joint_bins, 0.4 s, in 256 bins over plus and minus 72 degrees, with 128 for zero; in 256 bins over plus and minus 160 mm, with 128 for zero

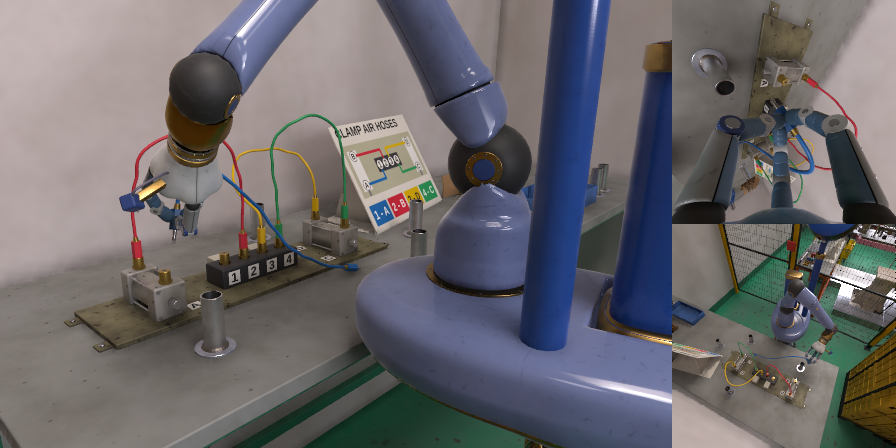R joints -9 25 54 119 -71 71 131, 433 238 217, 61 -31 -73, 64 -35 68, 4, tips 0 -7 141, 11 4 143, -12 1 144. Torso joints 591. Base. Camera -154 749 428, 51 -81 -29, -85 -53 -1

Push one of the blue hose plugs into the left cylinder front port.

134 140 115 125 107 118 127 0 128 128 128 128 128 128 128 128 128 128 128 128 128
